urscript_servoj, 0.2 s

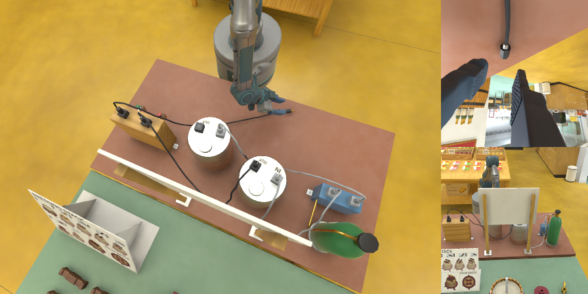R joints -9 34 132 59 54 -147, 333 222 81, -35 65 -68, -93 -29 20, 38. Torso joints 120. Base. Camera 889 150 980, -31 -16 -94, -23 97 -9
servoj([-0.1538, 0.5854, 2.2961, 1.0365, 0.9391, -2.5611])
rq_move(148)
set_torso([0.120])
set_base([0.000, 0.000, 0.0000])

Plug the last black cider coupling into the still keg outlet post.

servoj([-0.2027, 0.6299, 2.2856, 1.0924, 0.9144, -2.5985])
set_base([0.000, 0.000, 0.0001])
